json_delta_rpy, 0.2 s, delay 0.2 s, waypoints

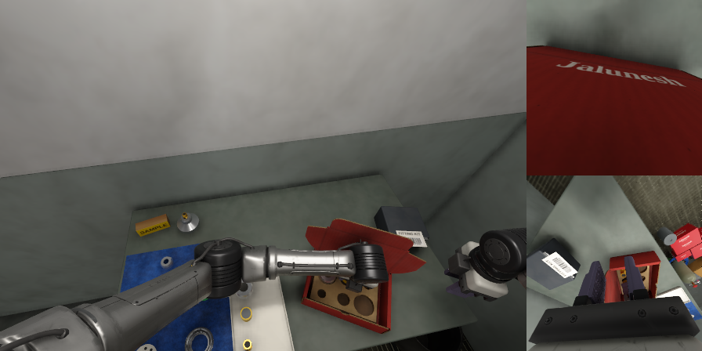R 635 -189 184, 0 0 -100, -96 -30 0, 30. L 563 3 57, 20 6 -98, 30 -95 0, 29. Base. Camera 222 47 768, 52 40 -76, 61 -79 0

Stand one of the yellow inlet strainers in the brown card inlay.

{"right": {"position": {"x": 0.3, "y": 0.2, "z": -0.4}}, "left": {"position": {"x": -1.7, "y": 0.6, "z": -5.0}, "rotation": {"roll": 0.0, "pitch": -0.2, "yaw": 0.0}, "grip": 0.20}, "base": {"forward": 0.2, "left": 0.5, "turn_left": 0.0}}
